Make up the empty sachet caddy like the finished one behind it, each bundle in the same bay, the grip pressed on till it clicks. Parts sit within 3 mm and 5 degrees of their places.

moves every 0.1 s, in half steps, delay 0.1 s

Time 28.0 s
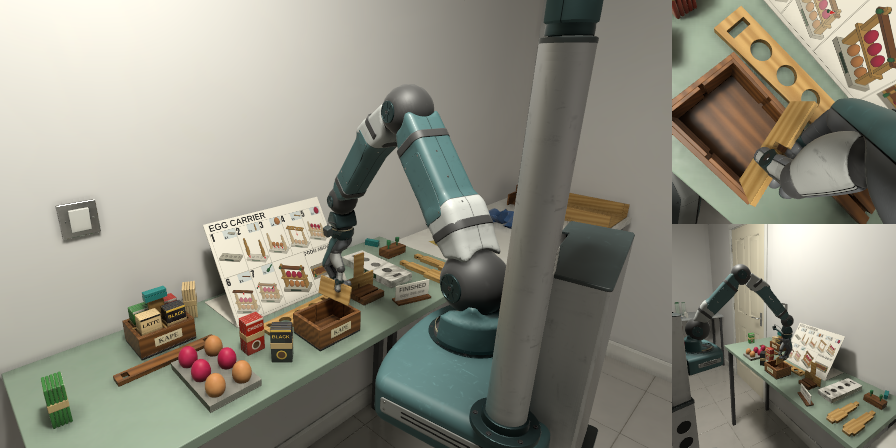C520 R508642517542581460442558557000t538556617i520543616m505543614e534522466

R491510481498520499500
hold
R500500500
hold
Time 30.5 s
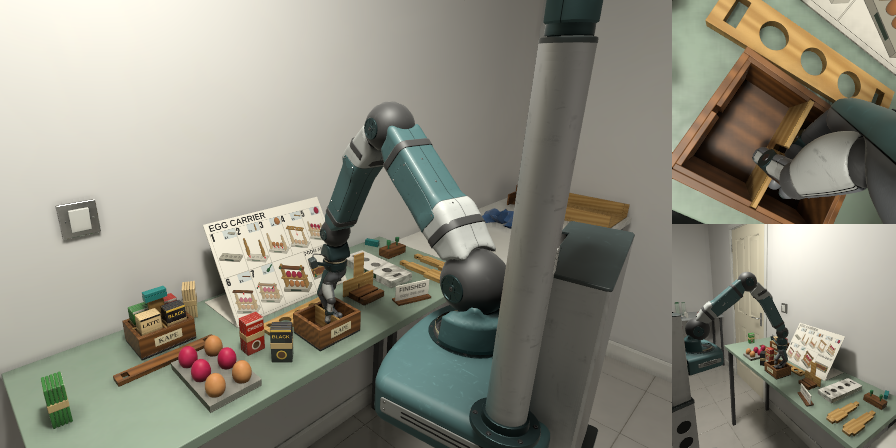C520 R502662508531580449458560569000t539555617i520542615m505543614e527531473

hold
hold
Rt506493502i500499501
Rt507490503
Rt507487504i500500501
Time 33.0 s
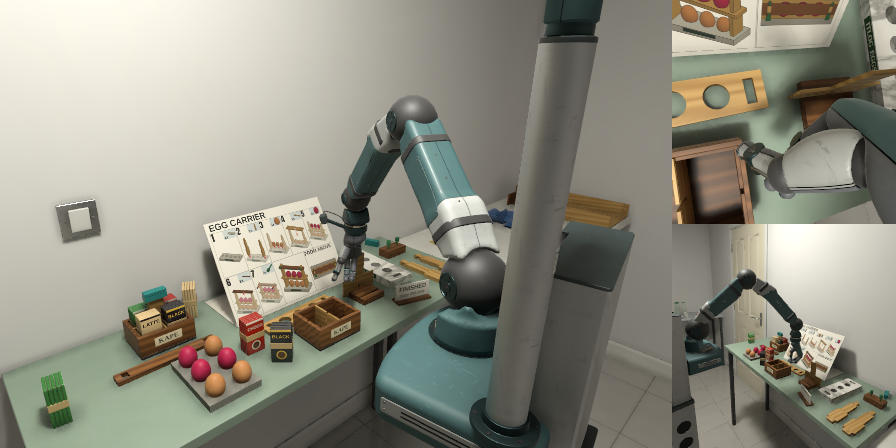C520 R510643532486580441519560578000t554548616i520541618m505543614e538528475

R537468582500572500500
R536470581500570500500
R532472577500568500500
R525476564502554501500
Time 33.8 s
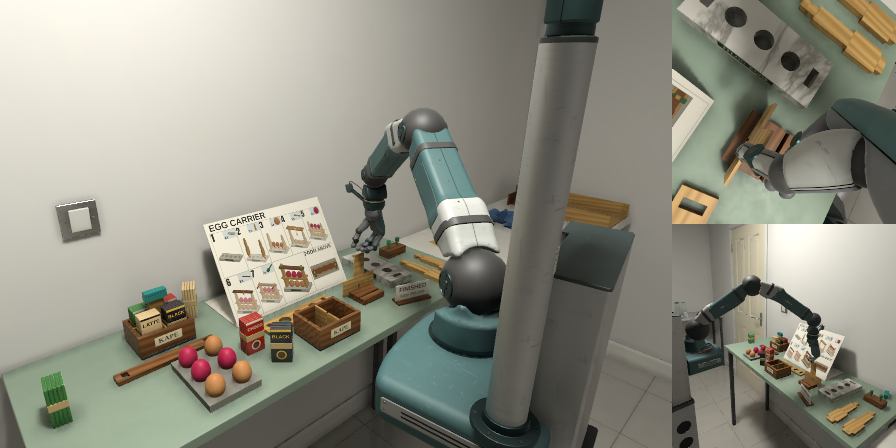C520 R520634560449580468568560542000t553547617i520541618m505543614e546534483

hold
hold
R495512504500502500500
R492524509500504500500
R493534508500504500500
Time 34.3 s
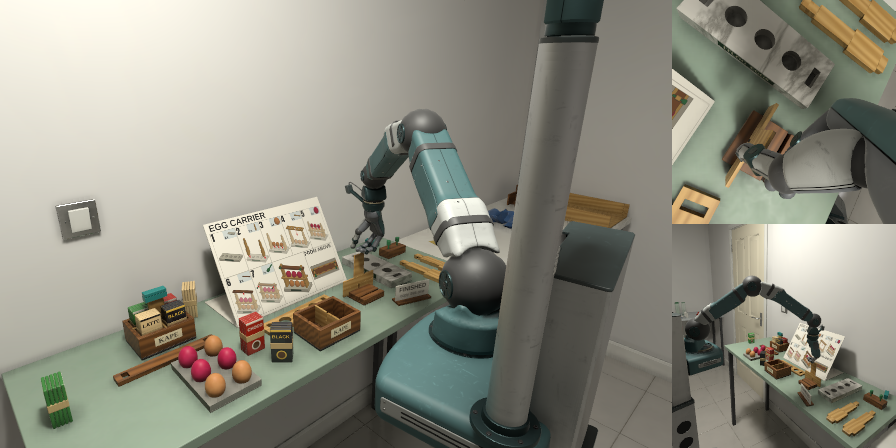C520 R519635560449580469568560542000t553547617i520541618m505543614e545535484

R499538502
R506532494
R510522487
R515510483
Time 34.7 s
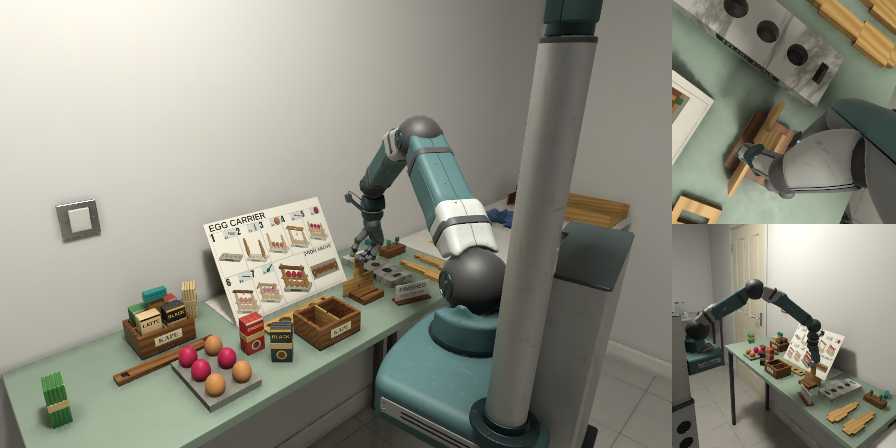C520 R519643560448580469569560541000t553547617i520541618m505543614e545539486

R517502482
R513500487
hold
hold
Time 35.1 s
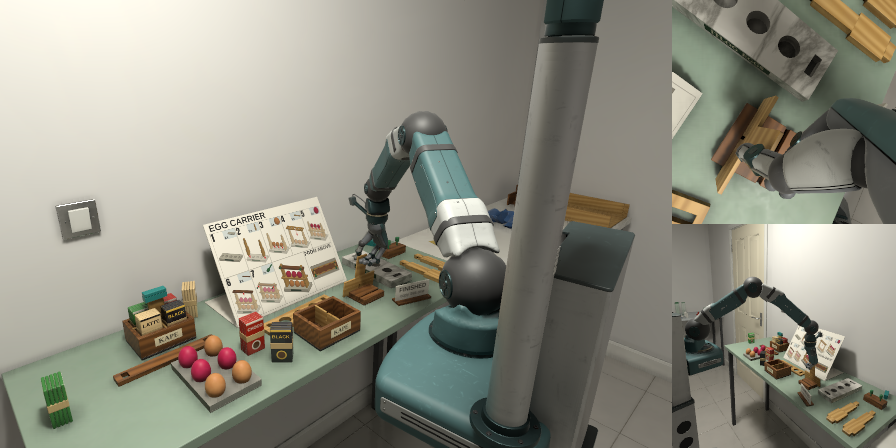C520 R522643557448580470569560541000t553547617i520541618m505543614e546536485

hold
Rt487509499i500501500
hold
Rt489507499
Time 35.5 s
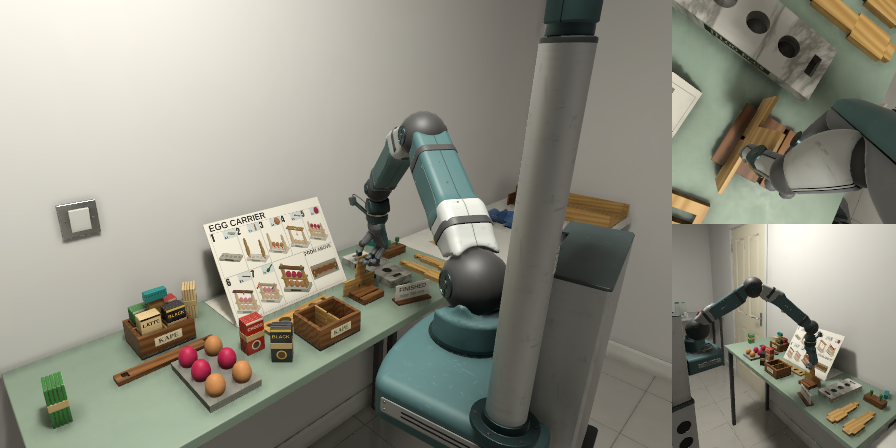C520 R522643557448580470569560541000t550549617i520541618m505543614e546536485

Rt488506498i500500499
Rt488505498i501501499
Rt488505499i501503500
hold
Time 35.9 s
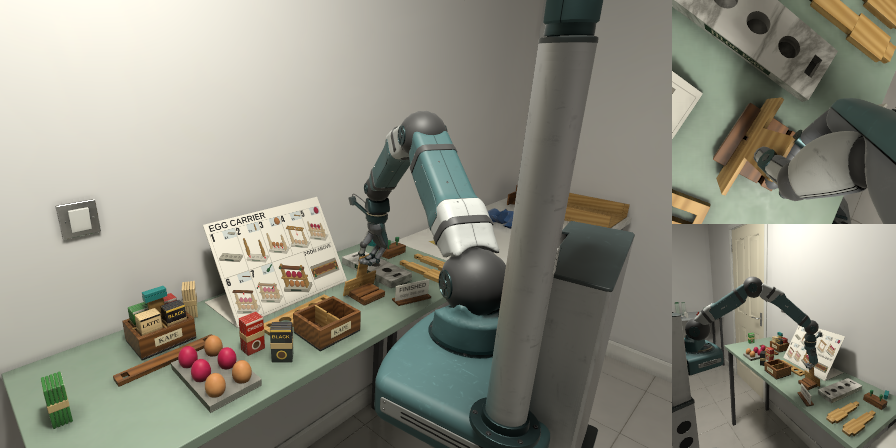C520 R522643557448580470569560541000t539555616i520543617m505543614e546536485

Ri500501500
Rt491503500
Ri500500499
hold
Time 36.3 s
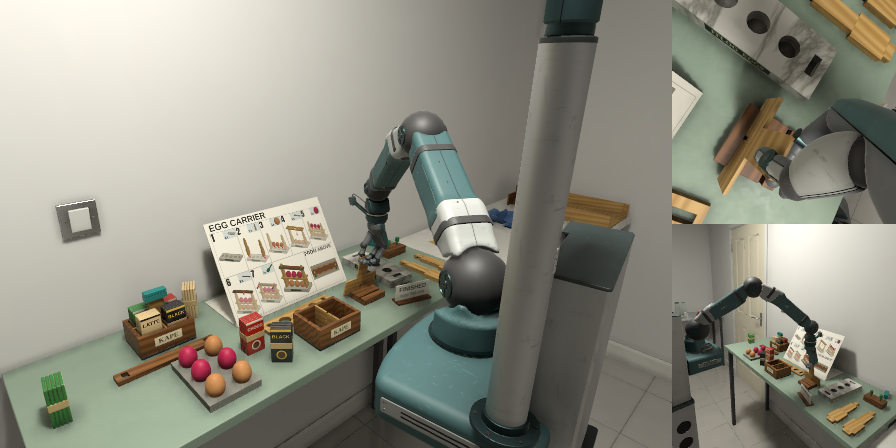C520 R522643557448580470569560541000t539556616i520544617m505543614e546536485

hold
R500480500
R499456497
R495434485
R486426469
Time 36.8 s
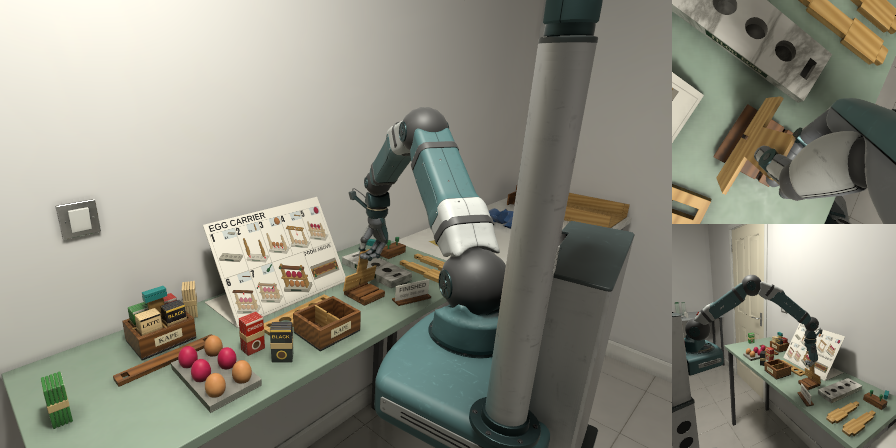C520 R522637557448580470569560541000t539556615i520545617m505543614e546534483

R476434446500502500500
R467452425
R458476406500502500500
R451494390
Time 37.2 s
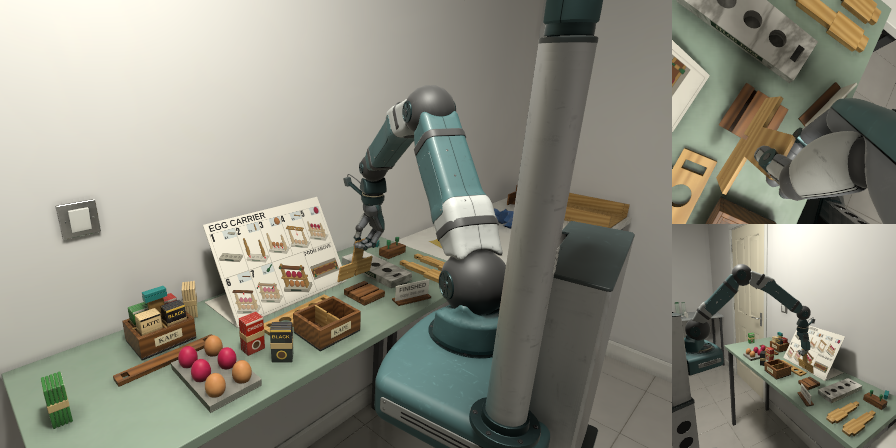C520 R516625544448580471569560540000t539556615i520545617m505543614e546523472

R448502384
R448502384
R449504385498498499500
R451506390498494499500
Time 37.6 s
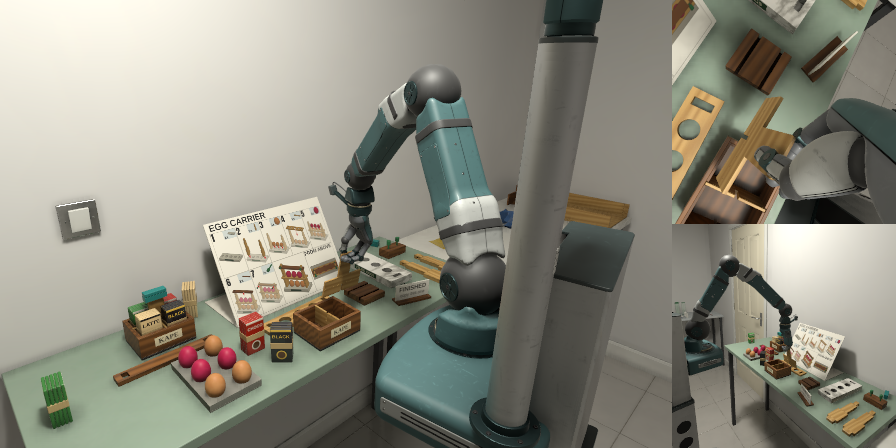C520 R505625519447580471569560540000t539556615i520545617m505543614e544513456

R461506412
R471504439500496500500
R486502469
hold
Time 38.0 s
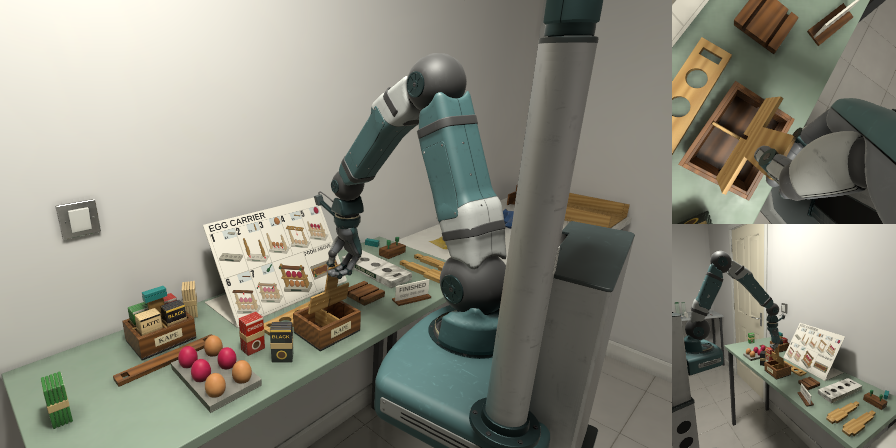C520 R498626501448580469568560542000t539556615i520545617m505543614e543509446

R500500500
hold
hold
R499508502
R499516502
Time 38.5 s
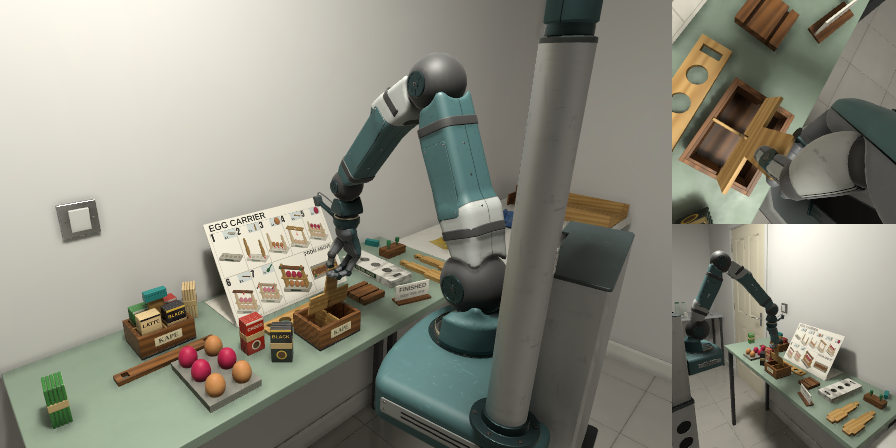C520 R498626501448580469568560542000t539556615i520545617m505543614e543509445

R499518502
R499514502
R500512500
R500512500
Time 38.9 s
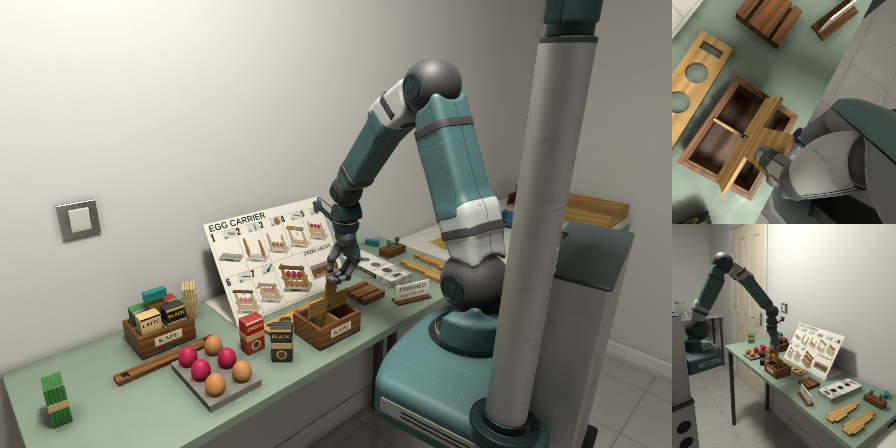C520 R498630501448580469568560542000t539556615i520545617m505543614e541510448

hold
hold
hold
R498500499
R499496497
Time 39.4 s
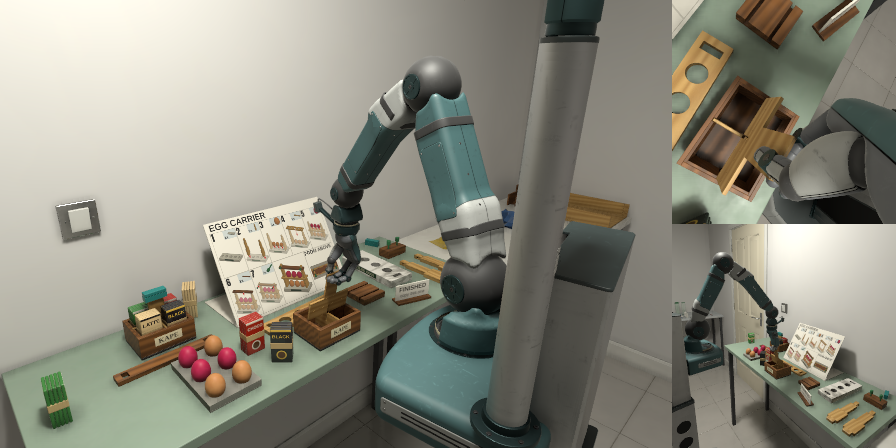C520 R498630501448580469568560542000t539556616i520544616m505543614e541510448

hold
hold
R500498500
hold
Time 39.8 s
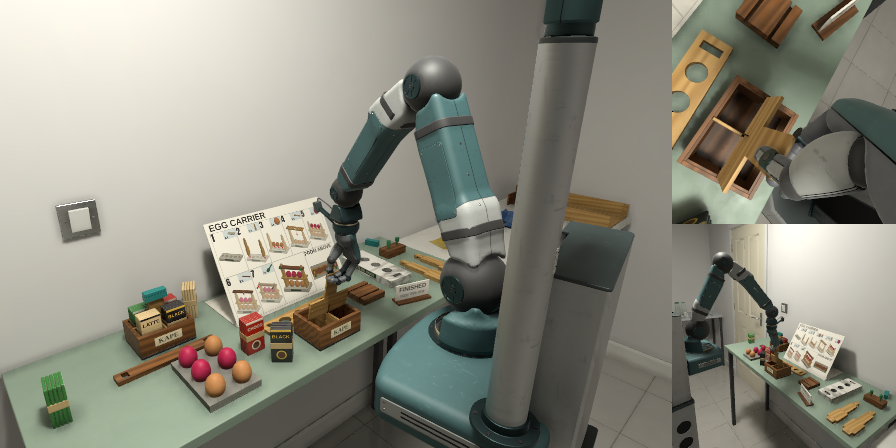C520 R498630501448580469568560542000t539556615i520545617m505543614e541510447

hold
R500500500
R498502499
R498504499
R500506500
R500506500
